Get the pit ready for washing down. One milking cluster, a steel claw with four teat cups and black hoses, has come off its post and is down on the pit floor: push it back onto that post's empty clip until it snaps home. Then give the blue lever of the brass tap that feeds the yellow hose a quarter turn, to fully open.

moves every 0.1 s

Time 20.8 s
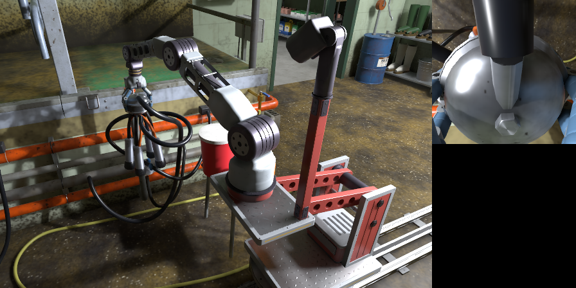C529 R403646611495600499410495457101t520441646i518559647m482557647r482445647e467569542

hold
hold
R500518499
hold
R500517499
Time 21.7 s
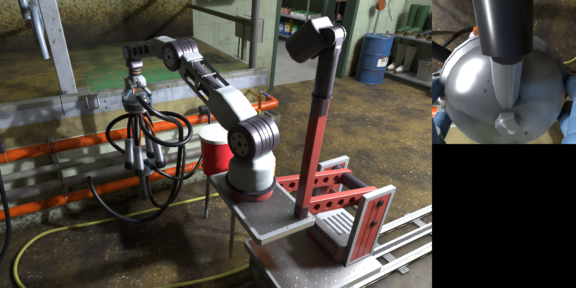C529 R403646611496600498410495457101t520441646i518558647m482557647r482445647e467570542

R499485500
R498480501
R498479501
hold
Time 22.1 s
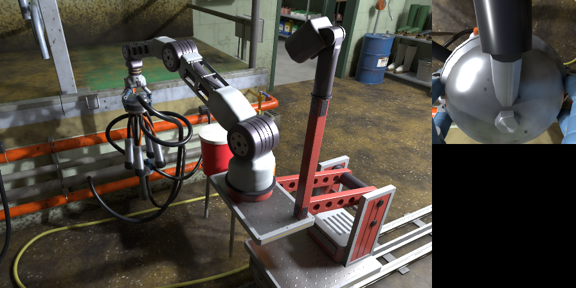C529 R403645611496600497410495457101t520441647i518558647m482556647r482445647e467570542

hold
R498490500t499519501i500472502m500473501r500530499
R498493500500499501500t500501500i500500501m500500501r500500501
R498495501t500500501r500500501
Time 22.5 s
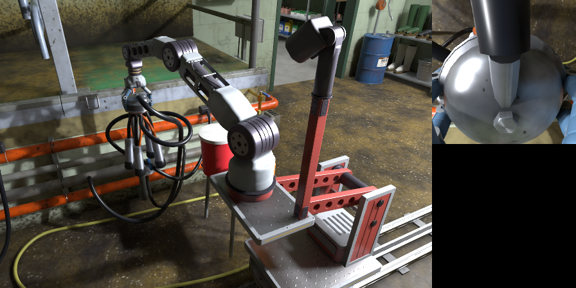C529 R403645611496600498410495457107t520437646i518560648m482558648r482442647e467570542

R499497501500500500500t500501501i500500501m500501501r500501501
R499500500i500499501r500501500
R500500499t500503501m500499501
R500491499t500500501i500502501m500503500r500496500
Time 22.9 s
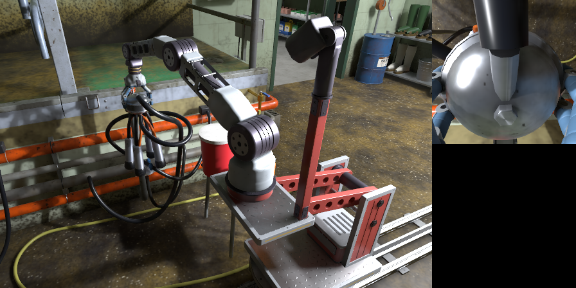C529 R403644612495600498410495457111t520436646i518563648m482560648r482441647e467570542

R500480499500500498500t499495501i500508500m500510500r500488500
R500468499501500497500t498491500i500512499m500515498r500483499
R501461499502500497500t498490499r500485498
R510460497503500499500t499495500i500504499m500505499r500495500
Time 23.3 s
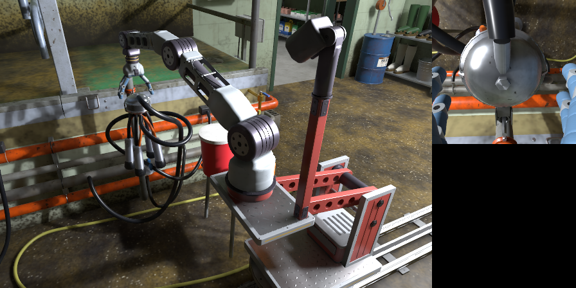C529 R403629611498600500410498457126t518425646i518575647m482575647r482423646e466569541

R520463496504499501500
R532470494505499503500i500499500m500499500r500503501
R540479491506500504500t500501500r500502500
R547482489508500505500
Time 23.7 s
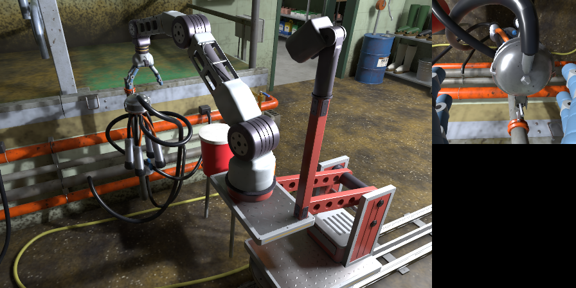C529 R417617608493599509410498456126t518426647i518574647m482574647r482426647e478547532

R551484489509499506500
R552484488509499506500
R552484488509499505500
R551484489510499504500
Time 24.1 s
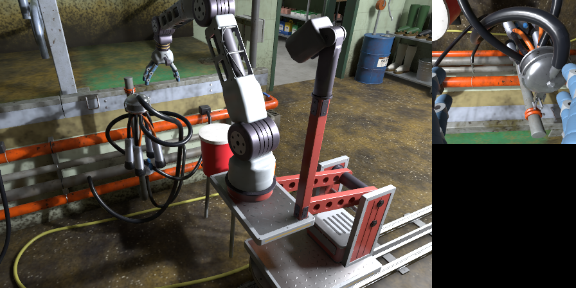C529 R439610604484596523411496454126t518426646i518574647m482574647r482426646e498527516

R549484489510499503500
R540487491508500502500
R530491493506500501500
R517495496503500501500
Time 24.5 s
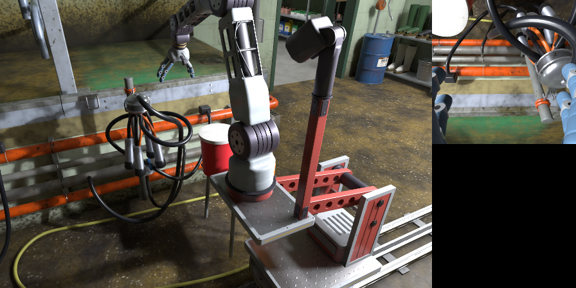C529 R455605600481592534411498454126t518426646i518574647m482574647r482426646e511518503

hold
hold
R500500500500500499500
B496500497
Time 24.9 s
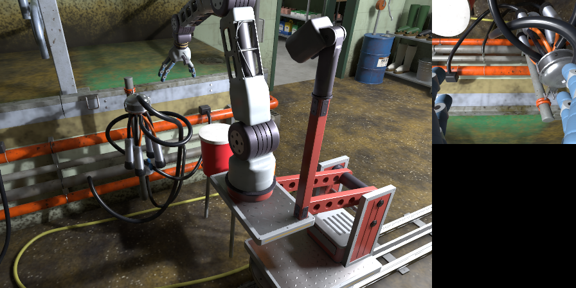C529 R456605600481592534411499454126t518426646i518574647m482574647r482426646e512518502

B487500490
B475500480
B464500470
B455499462
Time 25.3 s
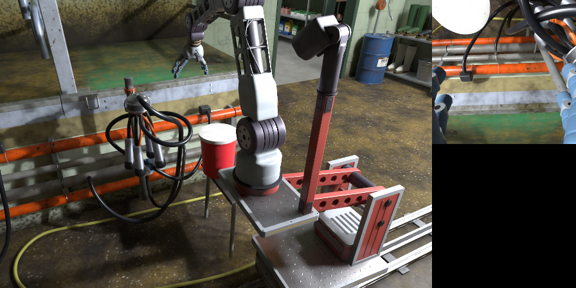C529 R473605615483592535408499460126t518426646i518574647m482574647r482426646e520518510

B447497456
B440495451
B436493447
B434490445
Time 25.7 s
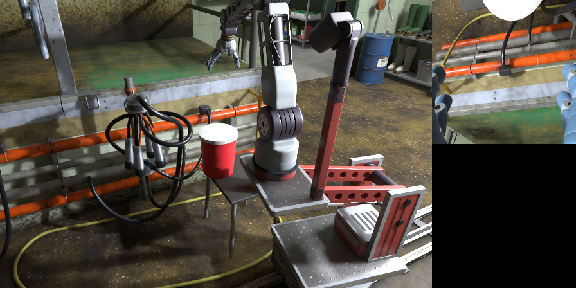C529 R514605645489592537403499474126t518426646i518574647m482574647r482426646e544518534

B435487445
B438485448
R500500500 B444484452
B451484457
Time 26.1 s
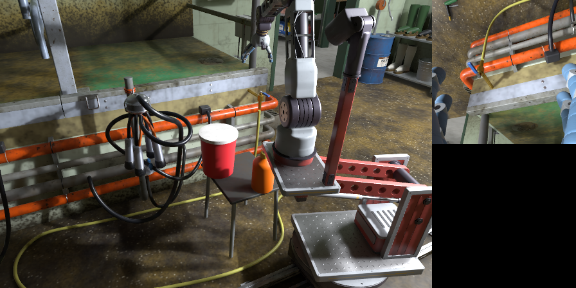C529 R559605674494592538401498489126t518426646i518574647m482574647r482426646e572518559

B459485463
B468487471
B479490480
B490495490
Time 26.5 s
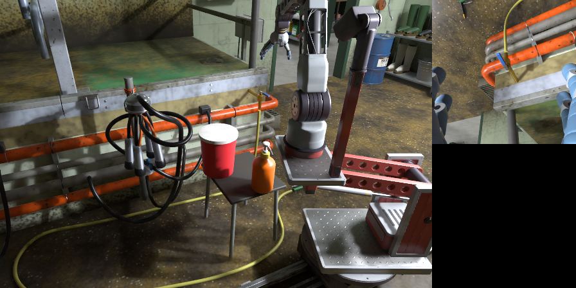C529 R582605687497592538400498497126t518426646i518574647m482574647r482426646e589518573

hold
hold
hold
hold
